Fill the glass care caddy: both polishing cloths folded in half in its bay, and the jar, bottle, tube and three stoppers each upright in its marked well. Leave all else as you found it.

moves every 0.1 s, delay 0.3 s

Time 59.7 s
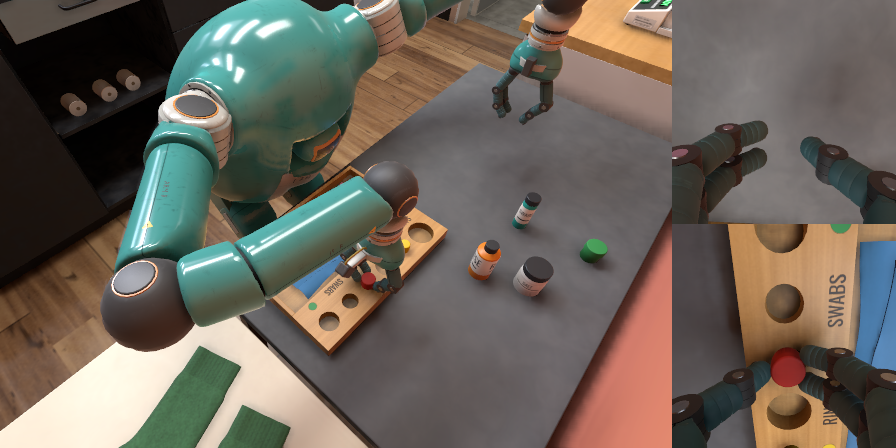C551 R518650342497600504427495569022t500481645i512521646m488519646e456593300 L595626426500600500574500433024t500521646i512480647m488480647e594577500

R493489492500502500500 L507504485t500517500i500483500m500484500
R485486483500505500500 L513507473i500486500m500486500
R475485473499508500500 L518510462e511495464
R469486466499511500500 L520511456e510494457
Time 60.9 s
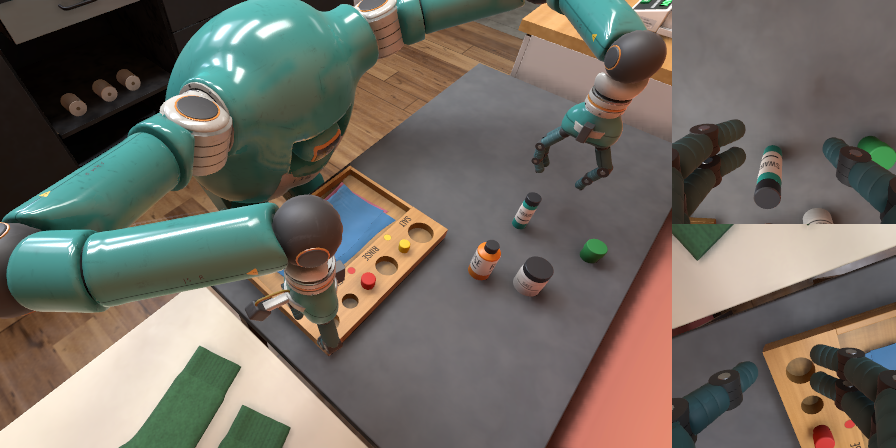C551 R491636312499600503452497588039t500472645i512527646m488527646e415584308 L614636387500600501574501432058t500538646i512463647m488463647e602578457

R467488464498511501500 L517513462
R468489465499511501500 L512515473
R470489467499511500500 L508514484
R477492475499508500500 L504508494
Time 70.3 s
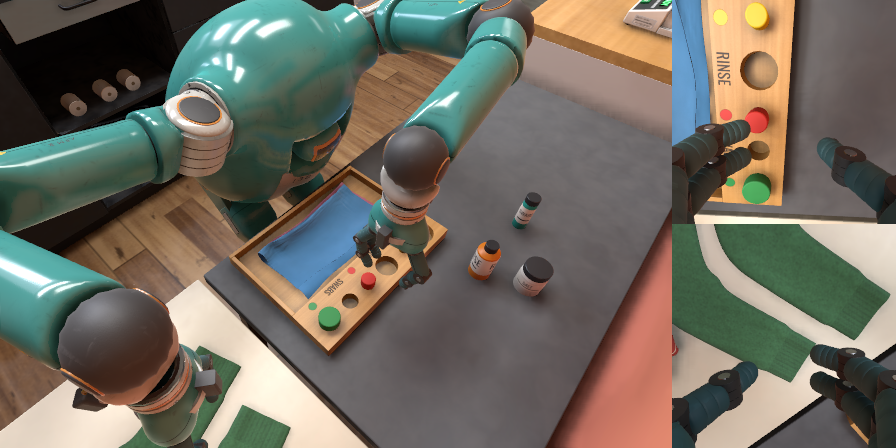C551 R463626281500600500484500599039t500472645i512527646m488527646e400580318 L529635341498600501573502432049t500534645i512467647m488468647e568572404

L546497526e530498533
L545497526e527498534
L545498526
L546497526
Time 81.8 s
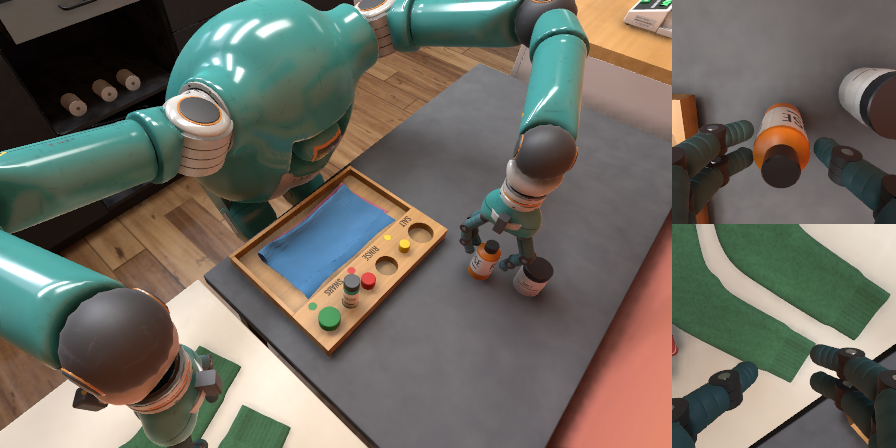C551 R463626281500600500484500599039t500472645i512527646m488527646e400580318 L571647353500600500573500431042t500530645i512470646m488471647e590579424

Lt500495500i500504500m500505500
Lt500501500i500501500m500500499
L500499500t500490497i500506499m500508498
L500493500t500480492i500514496m500515495
L499484500t500472488i500520493m500521493
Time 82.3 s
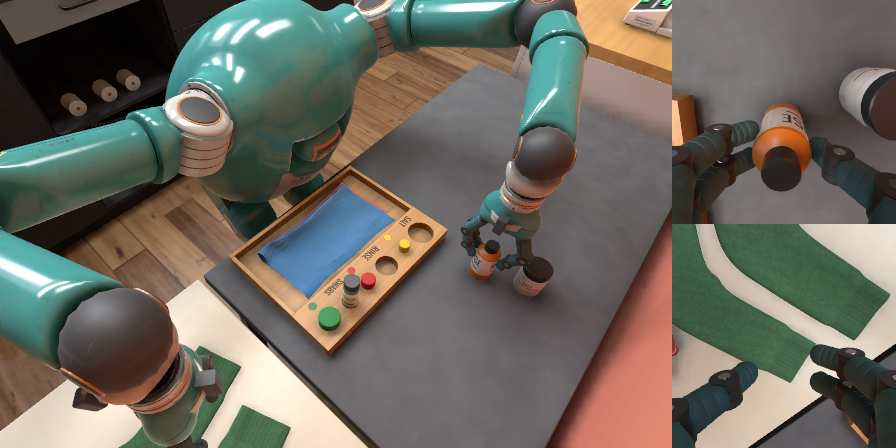C551 R463626281500600500484500599039t500472645i512527646m488527646e400580318 L571647353500600500573500431034t500526646i512474646m488475647e590579424

L492474500t500474489m500521493
L483469500i500521493m500522492
L471473500
L460482499
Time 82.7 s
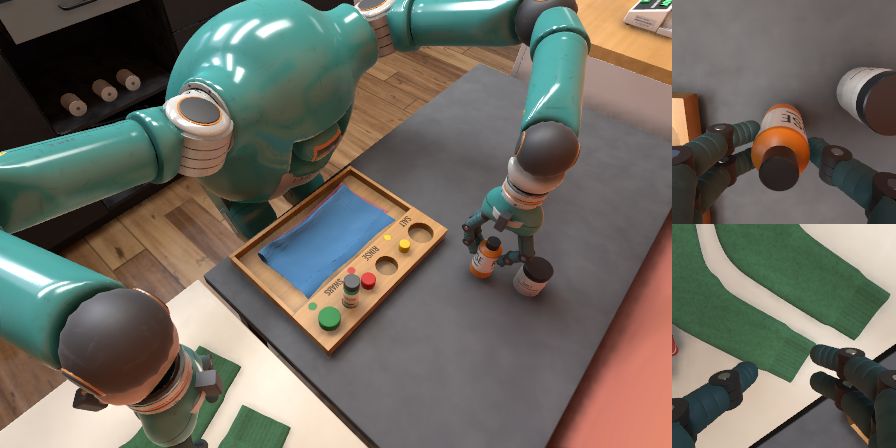C551 R463626281500600500484500599039t500472645i512527646m488527646e400580318 L571642353500600500573500432030t500523645i512475646m488476646e589576424

L454491499m500521493e484487488
L453497499e483489487
L454500500500500500500
L455501499
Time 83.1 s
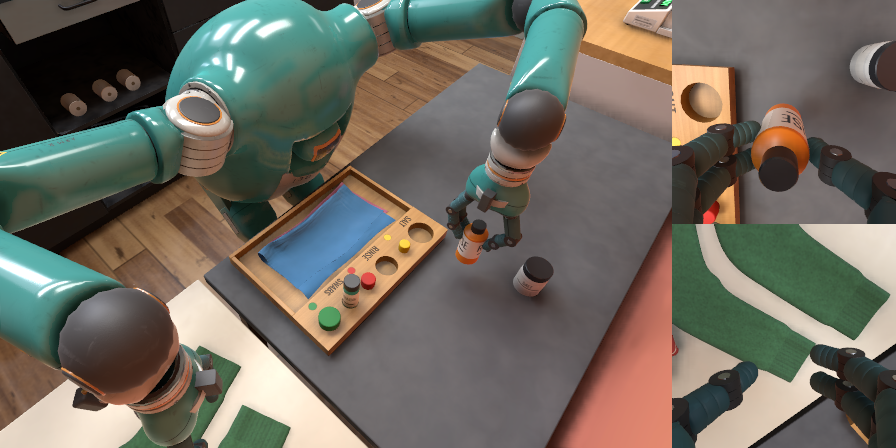C551 R463626281500600500484500599039t500472645i512527646m488527646e400580318 L557632352500600500573500431030t500523645i512475646m488476646e583569420

L459504500
L464507500
L476510500
L488512500
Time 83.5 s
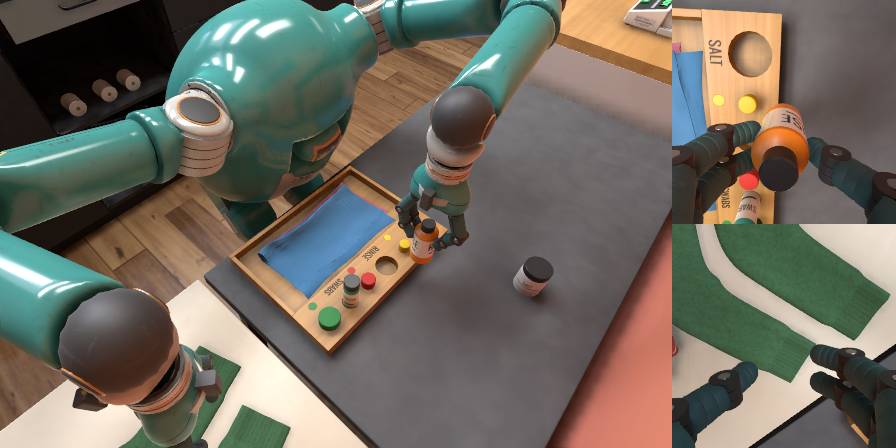C551 R463626281500600500484500599039t500472645i512527646m488527646e400580318 L536633352501600500573500431030t500523645i512475646m488476646e575567413

L496508500
hold
hold
L501504499501500501500
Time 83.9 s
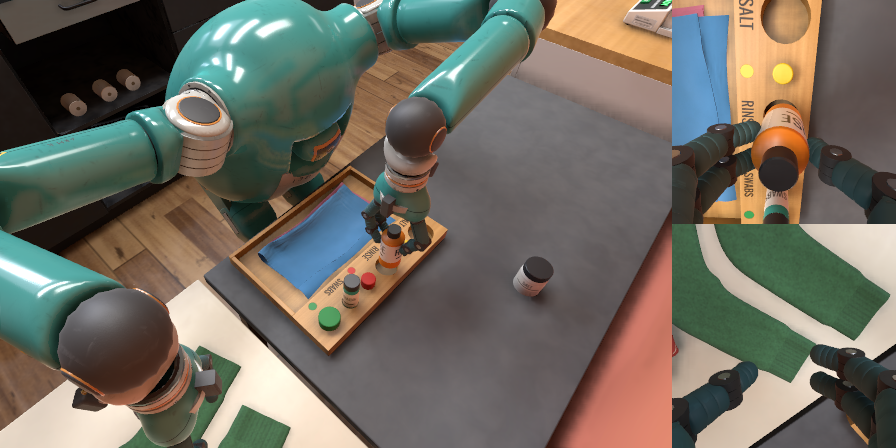C551 R463626281500600500484500599039t500472645i512527646m488527646e400580318 L527637352500600500573500431030t500523645i512475646m488476646e572568410

L501508499502500501500
L500510500
L500510500501500500500
L500510500
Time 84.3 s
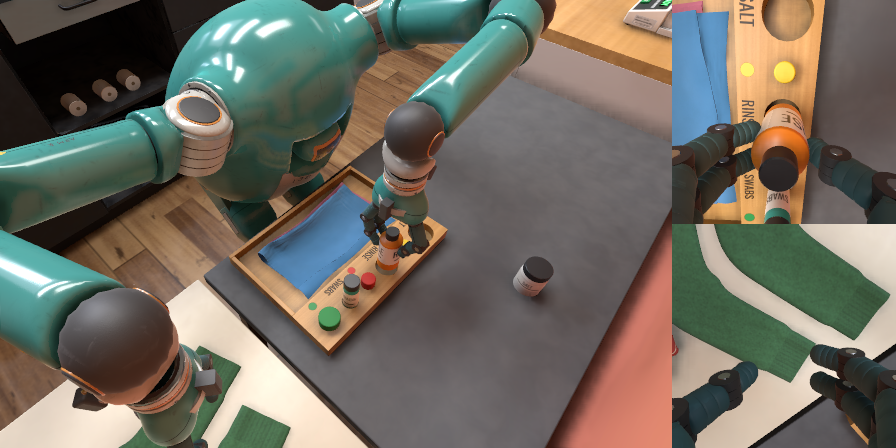C551 R463626281500600500484500599039t500472645i512527646m488527646e400580318 L527638351499600501573501431030t500523645i512475646m488476646e572570409

L500509500
L500508500
L500508500
hold
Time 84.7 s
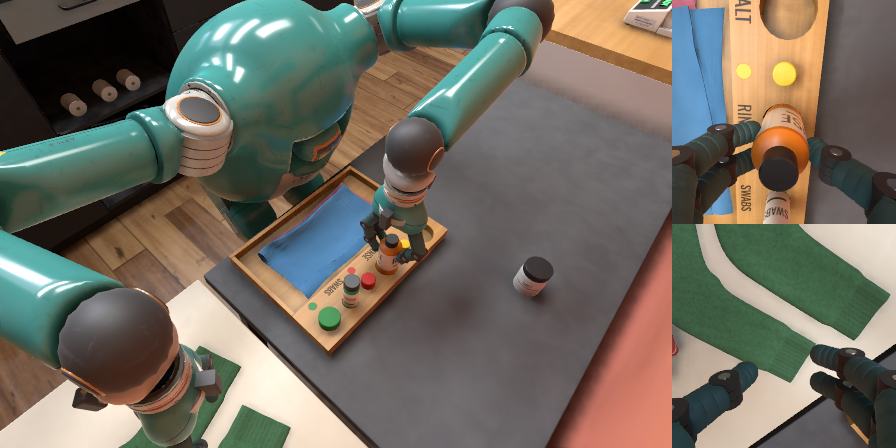C551 R463626281500600500484500599039t500472645i512527646m488527646e400580318 L527643351499600503573502432030t500523645i512475646m488476646e572572408

hold
Lt500481493i500516495m500516495
L500500500t500494498i500505499m500506499
Lt500501500i500499500m500499500
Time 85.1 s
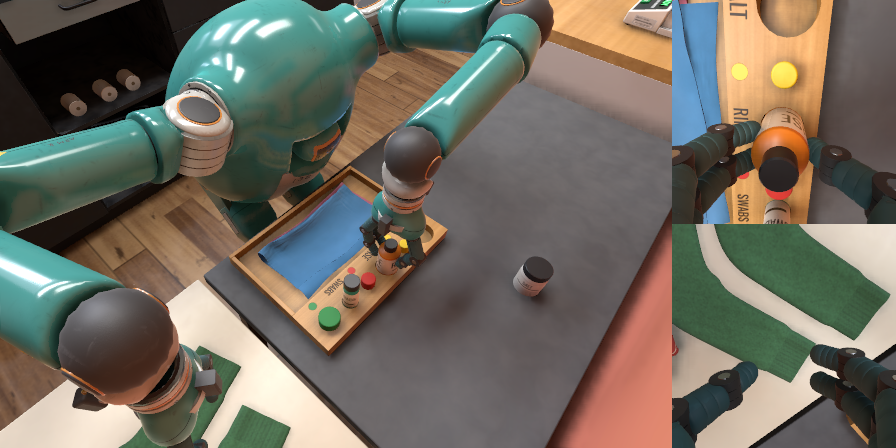C551 R463626281500600500484500599039t500472645i512527646m488527646e400580318 L527645351499600503573502432033t500525645i512474646m488475647e572573408

Lt500502500i500498500m500498500
Lt500502500i500497500m500497500
Lt500503500i500496500m500496500
Lt500509500i500491500m500492500
L500499500t500504500i500498500m500498500
L500493500t500510500i500491500m500491500
L500484500t500512500i500490500m500489500
L502472500
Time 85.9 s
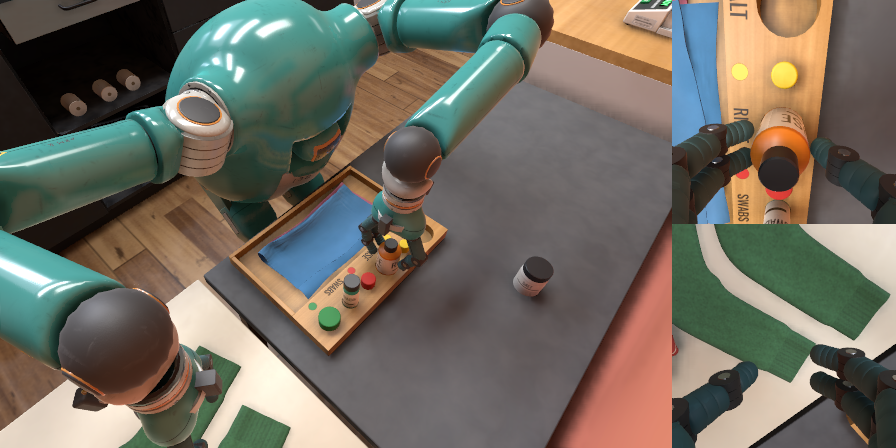C551 R463626281500600500484500599039t500472645i512527646m488527646e400580318 L527645351499600503573502432046t500532645i512468646m488469647e572573408

L506462500
L516461498
L528465497
L539476496500500500500e511492516
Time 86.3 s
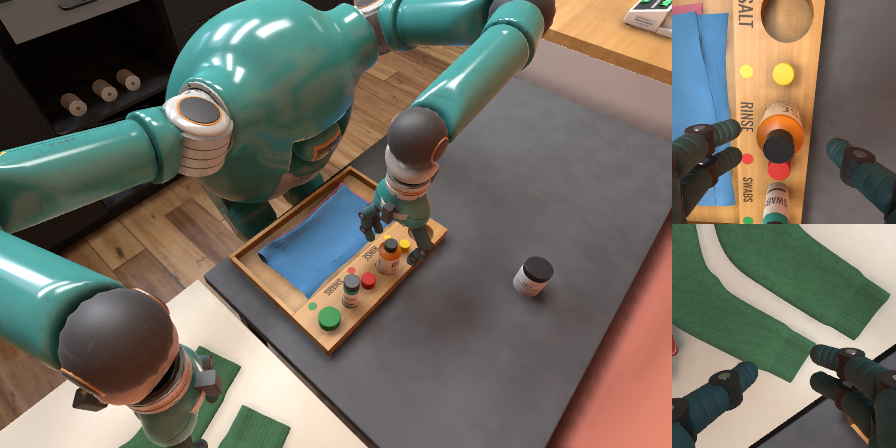C551 R463626281500600500484500599039t500472645i512527646m488527646e400580318 L529634351499600502573502431067t500543645i512459646m488459647e572568410

L546488495
L550495495499500500500
L552499495
L552501494
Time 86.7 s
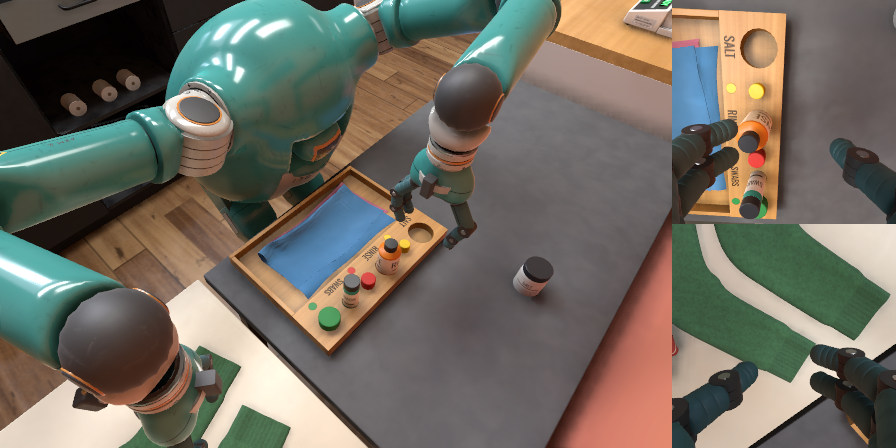C551 R463626281500600500484500599039t500472645i512527646m488527646e400580318 L544622350499600502573502431068t500543645i512458646m488458647e576565416

L551501494500500499500
L549502495499500499500
L548503495
L544511495
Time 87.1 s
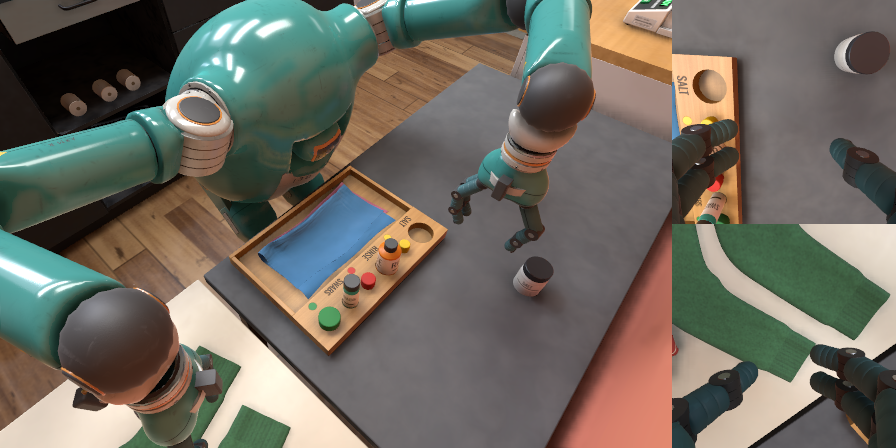C551 R463626281500600500484500599039t500472645i512527646m488527646e400580318 L567622348499600501573502431068t500543645i512458646m488458647e582569420

L537519496
L526527498
L515531498499500499500
L506528499
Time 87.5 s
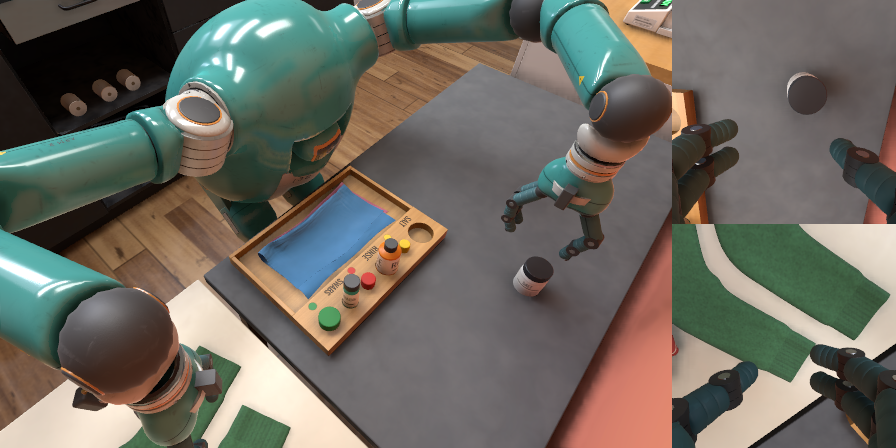C551 R463626281500600500484500599039t500472645i512527646m488527646e400580318 L587627346499600501573501431068t500543645i512458646m488458647e585575420

L502522500
L500513500
hold
hold
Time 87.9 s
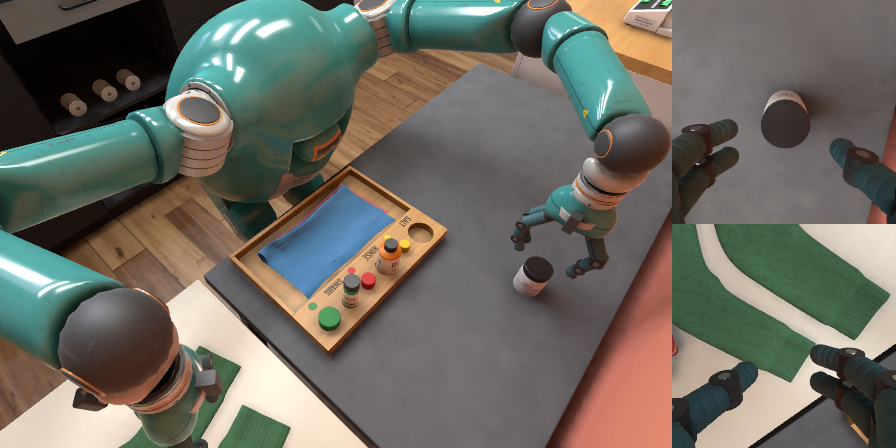C551 R463626281500600500484500599039t500472645i512527646m488527646e400580318 L591639346500600500573500431068t500543645i512458646m488458647e588581420

L501505500t500497500i500503500m500503500
L502511500t500495500i500505500m500505500
L502516500
L501518499t500495500i500505500m500505500
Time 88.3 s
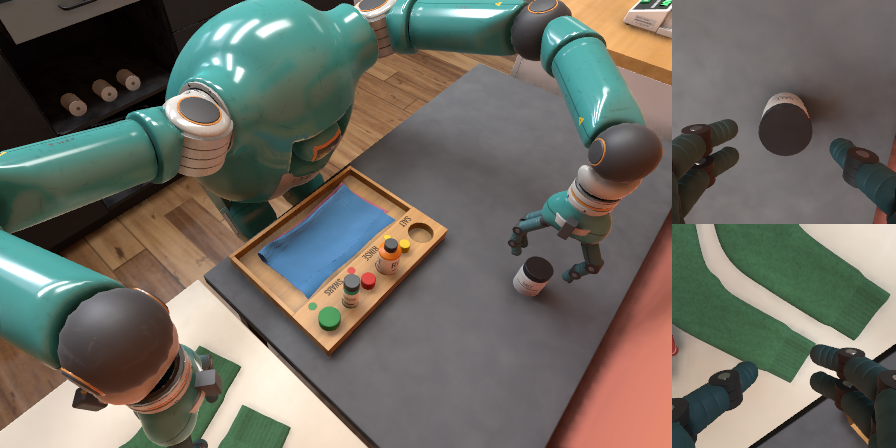C551 R463626281500600500484500599039t500472645i512527646m488527646e400580318 L591641346500600500573500431068t500543645i512458646m488458647e588581420

L500516499t500495500i500505500m500505500
L500512500i500505500m500505500
L500507501t500495500i500505500m500505500
L500502500t500496500i500505500m500505500
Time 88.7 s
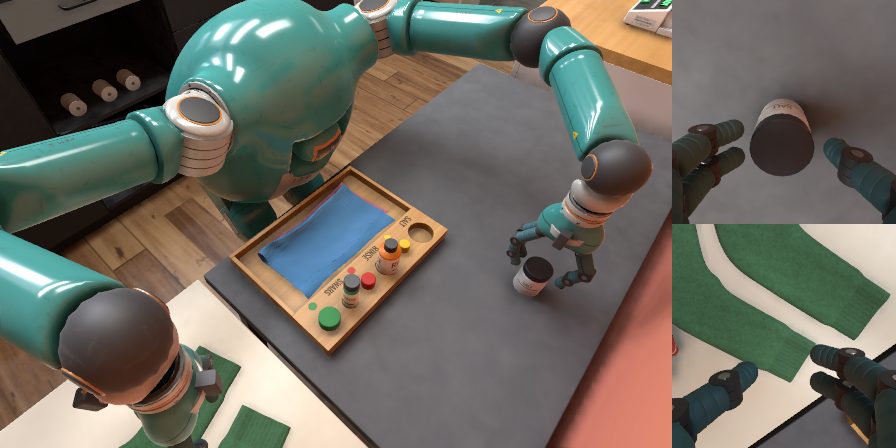C551 R463626281500600500484500599039t500472645i512527646m488527646e400580318 L592648345500600500573500431056t500537645i512464646m488464647e589585420

Lt500496500i500505500m500505500
Lt500496500i500505500m500505500
Lt500496500i500505500m500505500
Lt500496500i500505500m500505500
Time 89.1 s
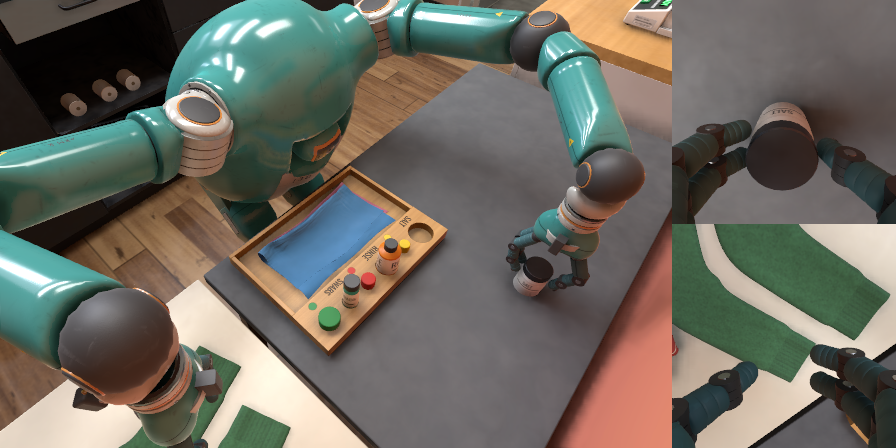C551 R463626281500600500484500599039t500472645i512527646m488527646e400580318 L592650346500600500573500431046t500532645i512469646m488469647e589586420

L500498500t500499500i500501500m500501500
L498493501t500490498i500507498m500508498
L494486503t500479493i500515495m500515495e499487505
L483483510t500473490i500520494m500521493
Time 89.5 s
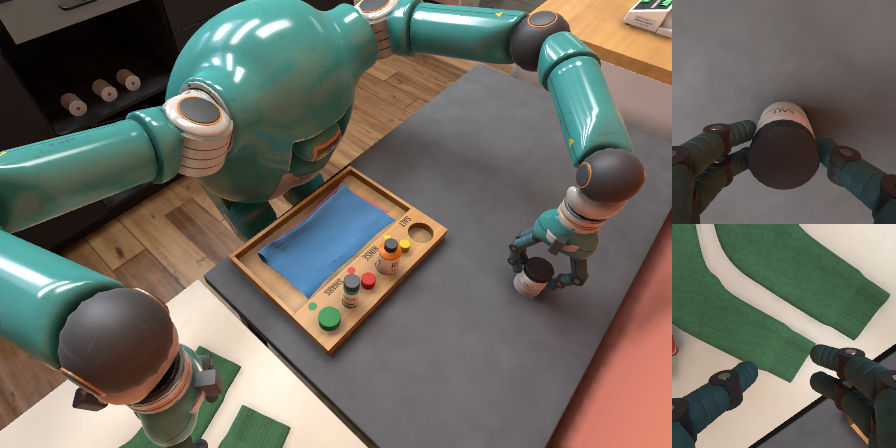C551 R463626281500600500484500599039t500472645i512527646m488527646e400580318 L592650346500600500573500431041t500530645i512472647m488472647e589586420

L471484517i500520494
L464488520t500474490i500521493m500521493
L460490522
L458493524
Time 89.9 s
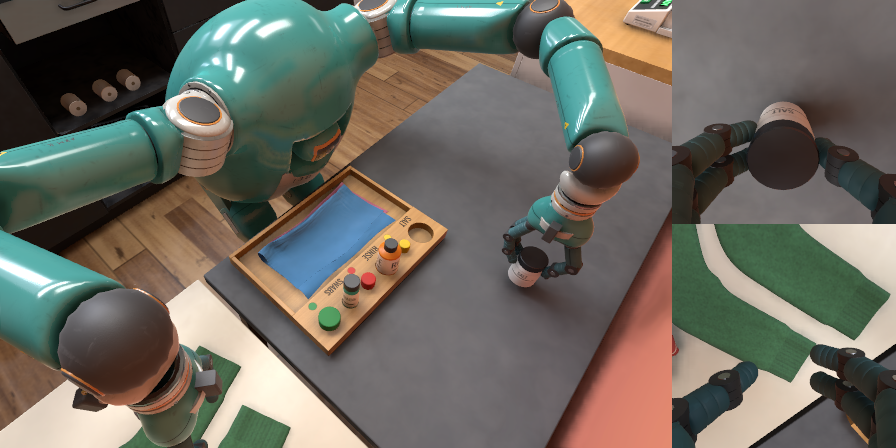C551 R463626281500600500484500599039t500472645i512527646m488527646e400580318 L584644350500600500573500431037t500528645i512473646m488474646e590580424

L458493524
L458494523
L460495522
L462497521e495487502
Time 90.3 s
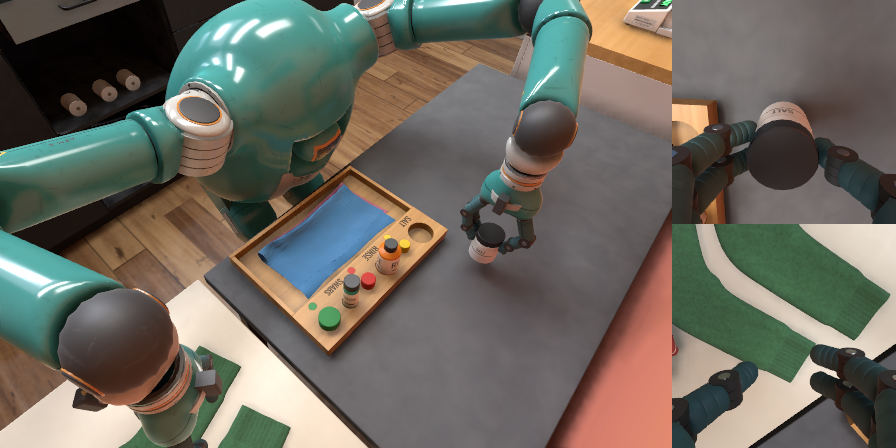C551 R463626281500600500484500599039t500472645i512527646m488527646e400580318 L566640360500600500573499431037t500528645i512473646m488474646e591574429

L466498519
L476502514
L486505508
R500500500 L493504503
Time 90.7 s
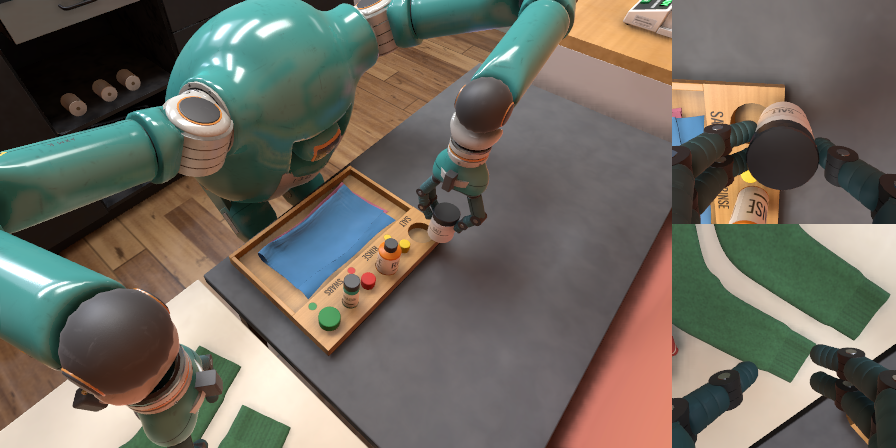C551 R463626281500600500484500599039t500472645i512527646m488527646e400580318 L549639369500600500573499431037t500528645i512473646m488474646e589569430

hold
L500500500
hold
L501501500
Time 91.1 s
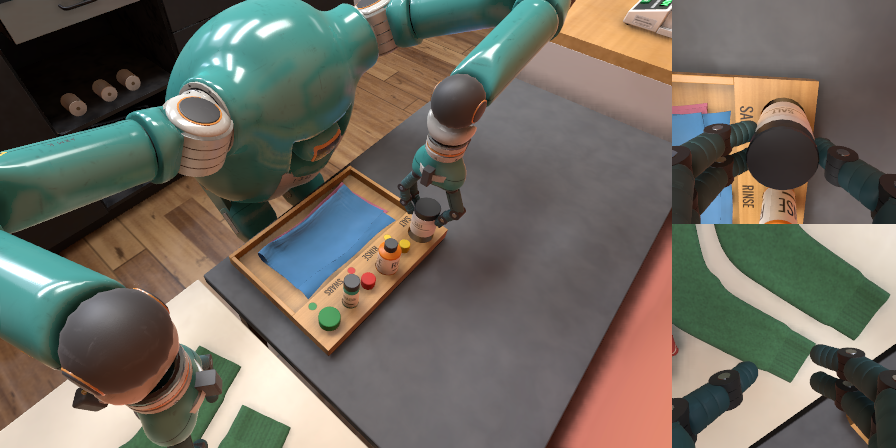C551 R463626281500600500484500599039t500472645i512527646m488527646e400580318 L545640371500600500573500431037t500528645i512473646m488474646e589569429

L501504500
L500507500
L500509500
L500510500
L500510500
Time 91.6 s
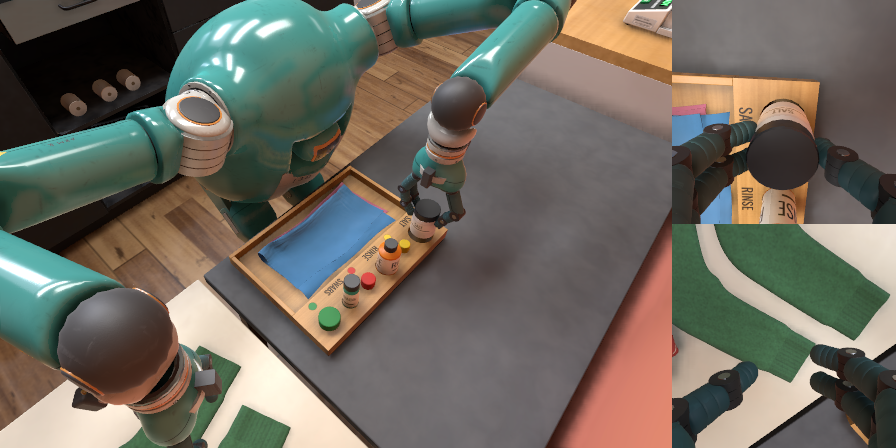C551 R463626281500600500484500599039t500472645i512527646m488527646e400580318 L545642371500600500573500431037t500528645i512473646m488474646e589570429

L500509500
L500509500
L499508500
L499504500
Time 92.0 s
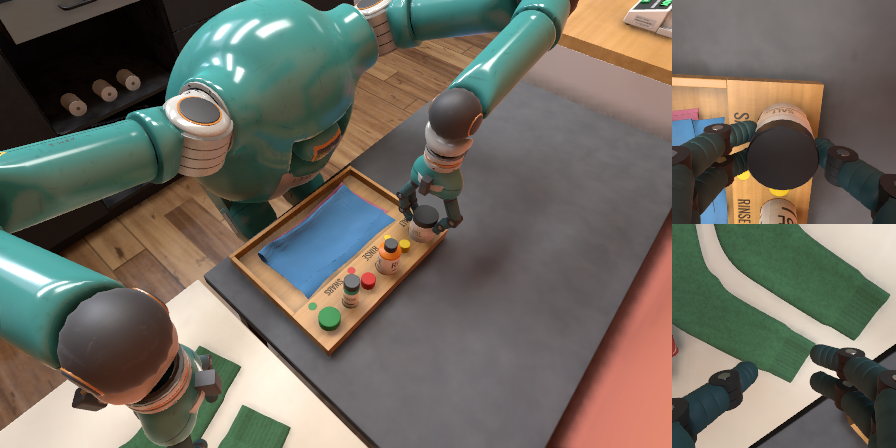C551 R463626281500600500484500599039t500472645i512527646m488527646e400580318 L545646371500600500573500431037t500528645i512473646m488474646e590572428

L500501500
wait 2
Lt500486496i500511497m500511497
L500500500t500501500i500501500m500501500
Lt500502500i500499500m500499500
Lt500502500i500497500m500497500
Lt500503500i500496500m500496500
Lt500507500i500492500m500491500
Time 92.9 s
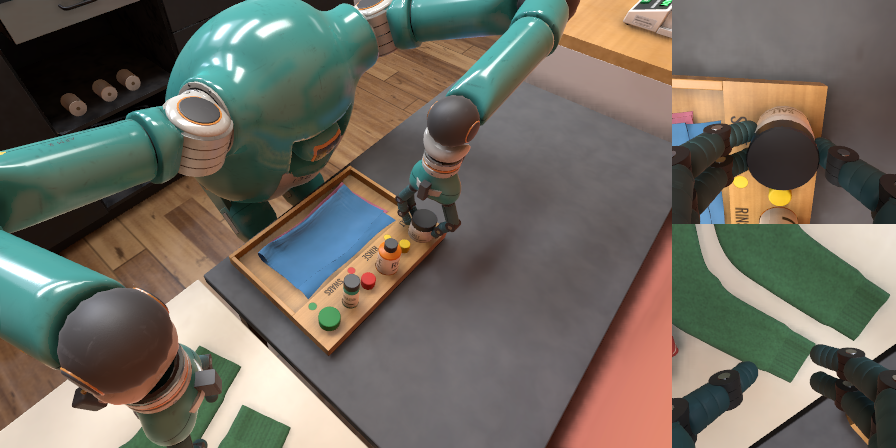C551 R463626281500600500484500599039t500472645i512527646m488527646e400580318 L545648371500600500573500431040t500530645i512473646m488473646e590573428

Lt500509500i500492500m500491500
L501497501t500506500
L503490503
L507480507
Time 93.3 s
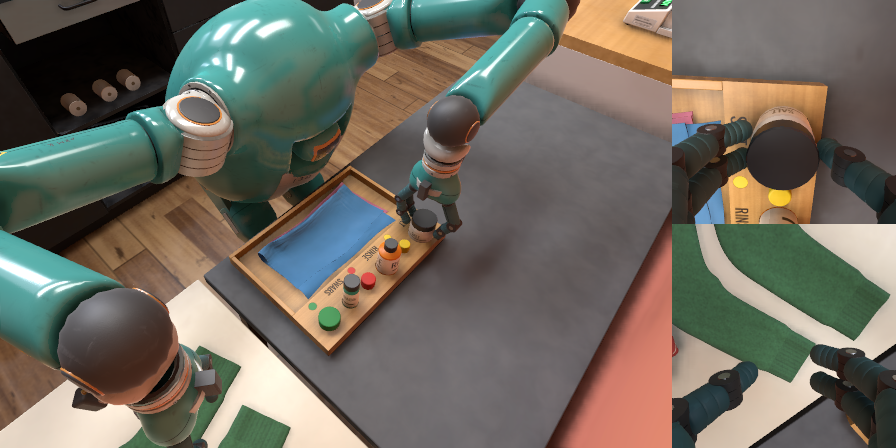C551 R463626281500600500484500599039t500472645i512527646m488527646e400580318 L545648371500600500573500431053t500536645i512466646m488466646e590573428

L514471515
L520467521
L524464525
L525464527e507486540
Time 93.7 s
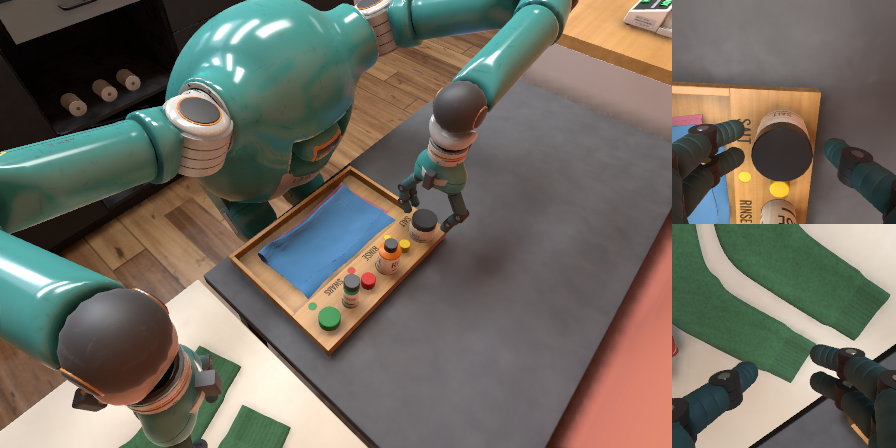C551 R463626281500600500484500599039t500472645i512527646m488527646e400580318 L548640374500600500573500431059t500539645i512463646m488462646e592569434

L524465526e504488537
L521470522e503492532
L516478516
L510486510
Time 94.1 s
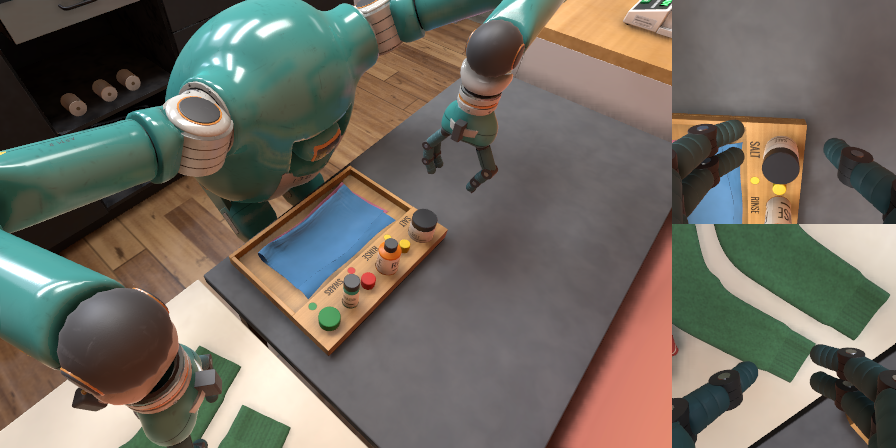C551 R463626281500600500484500599039t500472645i512527646m488527646e400580318 L559624386500600499573500431059t500539645i512463646m488462646e595564451

L504494505
hold
hold
hold
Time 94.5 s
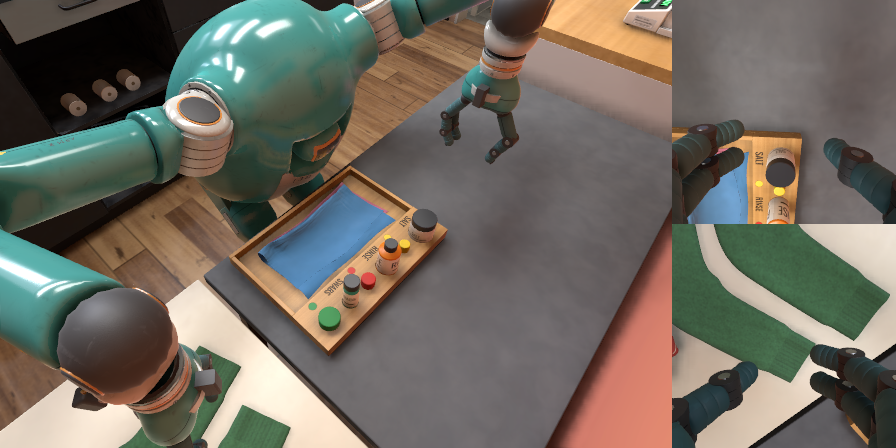C551 R463626281500600500484500599039t500472645i512527646m488527646e400580318 L563617391499600500573500431059t500539645i512463646m488462646e595563459

hold
hold
hold
hold
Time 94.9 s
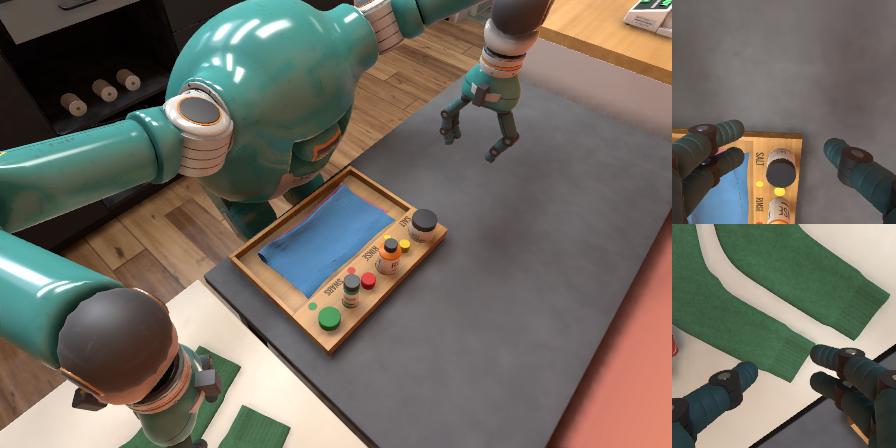C551 R463626281500600500484500599039t500472645i512527646m488527646e400580318 L563617391500600500573500431059t500539645i512463646m488462646e595563458

hold
hold
hold
hold
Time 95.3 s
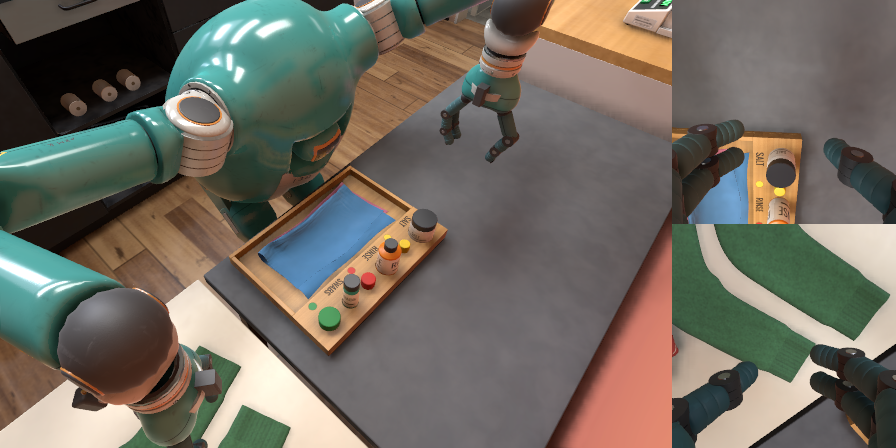C551 R463626281500600500484500599039t500472645i512527646m488527646e400580318 L563618391500600500573500431059t500539645i512463646m488462646e595563458

done
